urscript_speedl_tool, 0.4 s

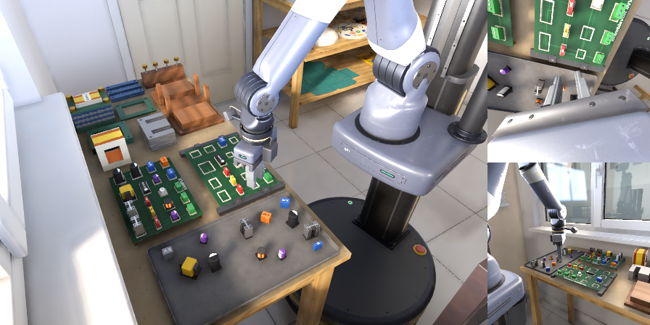R 17 568 592, -1 100 1, 52 0 86, 27. Base. Camera 655, -1 66 75, 100 2 0

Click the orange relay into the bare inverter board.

speedl(in_tool([-0.106, -0.079, 0.082, 0.00, -0.01, -0.29]), a=5)
rq_move(193)
set_base([0.000, 0.000, 0.000])
